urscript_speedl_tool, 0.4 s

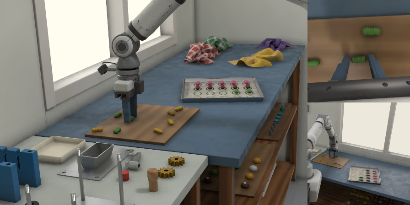R -93 464 1414, 0 100 0, 34 0 94, 41. Base. Camera 490, -1 29 96, 100 5 0

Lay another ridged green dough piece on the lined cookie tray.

speedl(in_tool([0.000, 0.000, 0.002, 0.00, 0.00, 0.00]), a=5)
rq_move(167)
set_base([0.000, 0.000, 0.000])
